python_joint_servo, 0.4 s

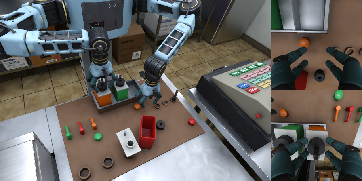R joints 98 43 -93 121 97 -90 165, 380 -115 164, -2 0 -100, 4 -100 0, 40, tips 18 -27 130, 19 29 131, -19 28 131, -19 -28 131. L joints 102 22 -117 92 -79 68 155, 479 70 70, 0 1 -100, 1 100 1, 44, tips 19 30 131, 19 -30 131, -19 -29 131, -19 30 131. Torso joints 689. Base. Camera 862 -257 703, -55 36 -75, 46 88 9
right.servo_j([1.708, 0.759, -1.620, 2.108, 1.699, -1.567, 2.878])
right.gripper.move(0.040)
right.move_thumb(0.018, -0.027, 0.130)
right.move_index(0.019, 0.029, 0.131)
right.move_middle(-0.019, 0.028, 0.131)
right.move_ring(-0.019, -0.028, 0.131)
left.servo_j([1.787, 0.380, -2.042, 1.603, -1.374, 1.186, 2.702])
left.gripper.move(0.044)
left.move_thumb(0.019, 0.030, 0.131)
left.move_index(0.019, -0.030, 0.131)
left.move_middle(-0.019, -0.029, 0.131)
left.move_ring(-0.019, 0.030, 0.131)
torso.move(0.689)
base.move(0.000, 0.000, 0.000)

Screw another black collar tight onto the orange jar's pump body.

right.servo_j([1.726, 0.771, -1.621, 2.131, 1.694, -1.558, 2.618])
right.move_middle(-0.019, 0.029, 0.130)
right.move_ring(-0.019, -0.029, 0.131)
left.servo_j([1.785, 0.379, -2.043, 1.601, -1.375, 1.185, 2.702])
left.move_middle(-0.019, -0.030, 0.131)
